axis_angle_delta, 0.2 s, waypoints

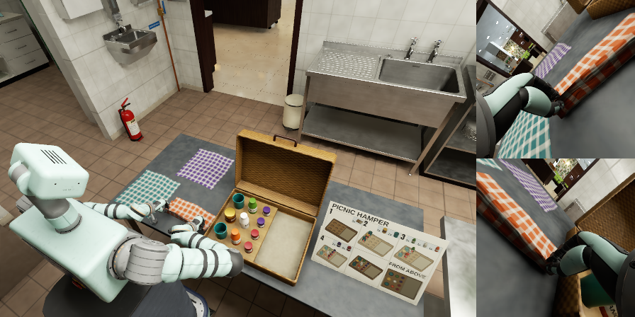R 377 -106 834, 22 0 -98, 98 0 22, 0, tips 11 31 104, 17 40 105, 5 41 104. L 378 114 836, 22 0 -98, -98 0 -22, 0, tips 14 -37 102, 16 -48 105, 3 -44 104. Base. Camera -100 -620 1944, 62 36 -70, 46 -89 -5

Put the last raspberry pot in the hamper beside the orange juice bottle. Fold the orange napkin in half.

right position: -0.9 0.0 -0.9; rotation: -0.18 -0.86 0.47 1.1; thumb: 0.4 2.2 -0.9; index: -0.1 -1.2 -0.5; middle: 0.0 -0.6 -0.3
left position: -0.9 0.0 -0.9; rotation: -0.21 -0.98 0.00 0.9; thumb: 0.1 -1.2 -0.5; index: 0.0 1.3 -0.5; middle: 0.0 0.4 -0.2
base: 0.0 0.0 0.0
